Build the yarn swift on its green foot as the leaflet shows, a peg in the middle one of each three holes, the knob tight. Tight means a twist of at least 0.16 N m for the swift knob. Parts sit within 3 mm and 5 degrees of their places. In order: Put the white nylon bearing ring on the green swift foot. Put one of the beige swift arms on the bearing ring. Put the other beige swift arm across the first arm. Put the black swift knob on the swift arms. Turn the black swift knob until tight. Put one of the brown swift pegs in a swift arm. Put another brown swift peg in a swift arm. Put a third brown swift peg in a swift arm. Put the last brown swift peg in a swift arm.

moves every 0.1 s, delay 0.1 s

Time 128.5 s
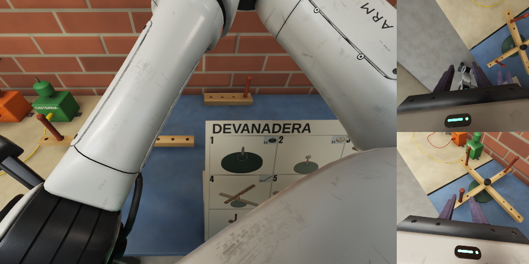C549 R445581290451571550572500569042e517502315 L390544253500600500544500590055e379511186 E469548

R526500545496522499500
R525504550495523499500
R525504550495523499500
R525505550496523498500
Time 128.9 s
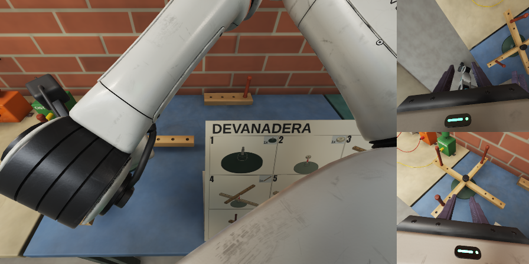C549 R455581307467575557588503547042e525503320 L390544253500600500544500590055e379511186 E469548

R525505549496523498500
R525504548496523499500
R525503548495523499500
R525504548495523499500e516505506
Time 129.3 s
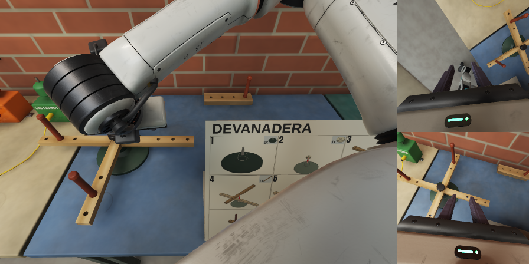C549 R466583328489580559599503514042e535506326 L390544253500600500544500590055e379511186 E469548

R526504547496522499500
R528503545497520499500
R531504542497517499500
R534503540498514500500
